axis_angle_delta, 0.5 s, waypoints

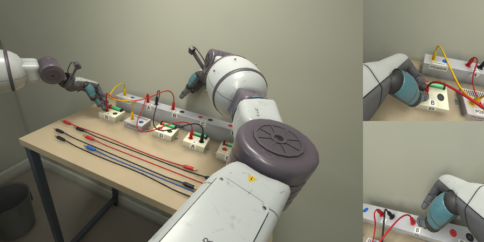R 1053 -26 161, -6 57 -82, 100 0 -7, 9, tips 21 37 153, 23 79 155, 9 54 92. L 924 313 57, 16 -59 -79, -92 -37 10, 0, tips 20 -46 153, 26 -70 155, 9 -56 79. Base. Camera 260 -314 483, 82 30 -48, 40 -91 11

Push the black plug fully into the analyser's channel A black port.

right position: -0.5 5.6 5.4; rotation: 0.62 -0.32 -0.72 3.3; gripper: 0.9; thumb: 0.0 0.0 0.0; index: 0.0 0.0 0.0; middle: 0.0 0.0 0.0
left position: 0.1 -0.2 -0.2; thumb: 0.5 -2.0 -0.7; index: 0.2 2.0 -0.8; middle: 0.0 0.0 0.0
base: 0.0 0.0 0.0
